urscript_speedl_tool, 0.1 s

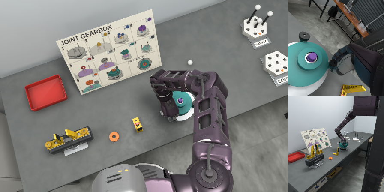R 113 1106 299, 0 100 0, 46 0 -89, 18, tips 11 22 104, 20 53 106, 5 52 105, -8 34 49, -18 33 44. Base. Camera 1207, 0 95 32, 100 0 0

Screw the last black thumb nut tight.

speedl(in_tool([0.001, -0.004, -0.004, 0.00, -0.01, 2.10]), a=5)
rq_move(244)
set_thumb([0.000, 0.000, 0.000])
set_index([0.000, 0.000, 0.000])
set_middle([0.000, 0.000, 0.000])
set_ring([0.000, 0.000, 0.000])
set_little([-0.005, 0.011, -0.011])
set_base([0.000, 0.000, 0.00])
